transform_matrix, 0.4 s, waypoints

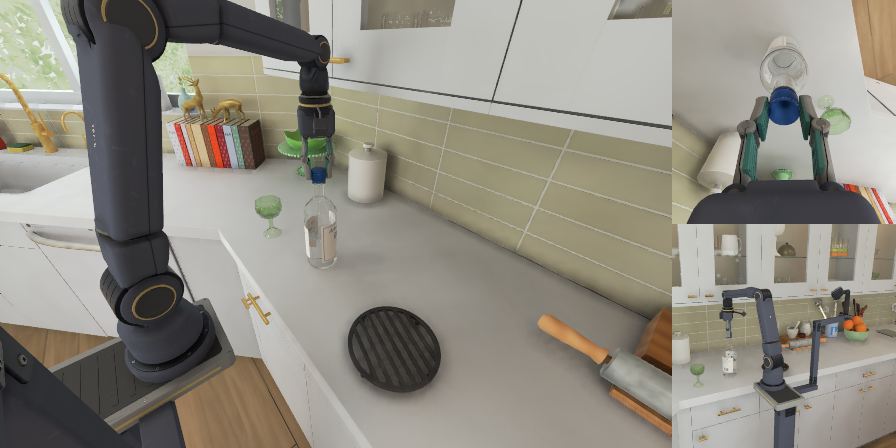R 483 96 268, 0 -1 -100, -90 44 -1, 33. Camera 164 -389 512, 50 66 -56, 80 -61 0
matrix: -0.439 -0.899 0.004 0.483 -0.899 0.439 -0.006 0.096 0.003 -0.007 -1.000 0.268; gripper: 0.033

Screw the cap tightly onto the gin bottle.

matrix: -0.984 -0.179 -0.004 0.484 -0.179 0.984 0.002 0.095 0.004 0.003 -1.000 0.262; gripper: 0.000
